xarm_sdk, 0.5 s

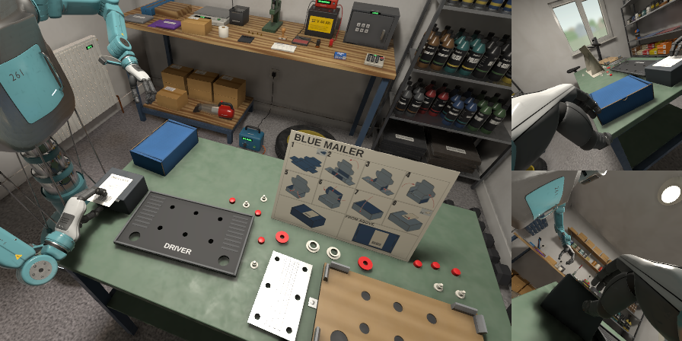R 428 -312 895, 19 83 -53, 12 52 85, 32, tips 15 23 124, 21 70 126, 4 70 126. L 400 159 951, 6 -41 -91, -92 32 -21, 42, tips 15 -18 124, 21 -75 125, 4 -75 125. Base. Camera 876 -778 1540, 0 71 -70, 100 6 6
right.set_servo_cartesian([427.7, -312.1, 894.9, 122.0, 0.2, 167.0])
right.set_gripper_position(282)
right.move_thumb(15.2, 23.3, 124.4)
right.move_index(20.8, 70.4, 125.7)
right.move_middle(4.4, 70.0, 125.7)
left.set_servo_cartesian([400.2, 158.6, 950.9, -167.2, -21.3, -113.8])
left.set_gripper_position(371)
left.move_thumb(15.1, -18.2, 124.3)
left.move_index(20.7, -75.2, 125.1)
left.move_middle(4.1, -75.1, 125.1)
base.move(0.0, 0.0, 0.0)

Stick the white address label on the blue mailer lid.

right.set_servo_cartesian([428.1, -312.6, 894.9, 122.0, 0.2, 167.0])
right.set_gripper_position(185)
right.move_thumb(15.2, 27.8, 124.4)
right.move_index(20.7, 63.9, 125.7)
right.move_middle(4.4, 63.5, 125.8)
left.set_gripper_position(373)
left.move_thumb(15.3, -18.0, 124.4)
left.move_index(20.7, -75.1, 125.1)
left.move_middle(3.9, -74.5, 125.4)
base.move(0.0, -0.2, 0.0)
